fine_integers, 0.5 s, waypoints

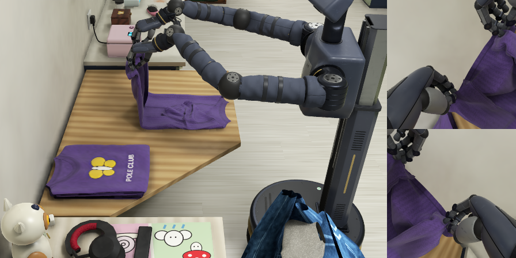R 795 -188 993, 32 -1 -95, 85 44 29, 0, tips 15 47 121, 26 55 125, 5 57 125, -12 51 122, -28 53 109. L 774 3 992, 32 7 -95, -93 24 -29, 0, tips 15 -48 121, 19 -60 126, 4 -55 124, -12 -52 122, -28 -53 109. Base. Camera 419 1641 1859, 6 -82 -57, -100 -9 2
79506,-18842,99273,15116,24130,2405,0,1487,4745,12076,2635,5476,12468,462,5708,12510,-1248,5075,12200,-2799,5321,10939,77370,346,99236,-17576,22293,-2063,0,1509,-4781,12073,1931,-6019,12593,352,-5547,12427,-1208,-5153,12157,-2776,-5306,10933,0,0,0

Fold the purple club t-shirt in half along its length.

76160,-19659,100723,15033,23942,2777,0,1945,7136,10714,2014,3837,11691,454,4765,12047,-1249,5115,12201,-2793,5317,10940,74004,756,100727,-17417,22078,-2191,0,1920,-7211,10680,1967,-3790,11664,416,-4785,12043,-1209,-5234,12156,-2767,-5350,10934,-23,0,-1
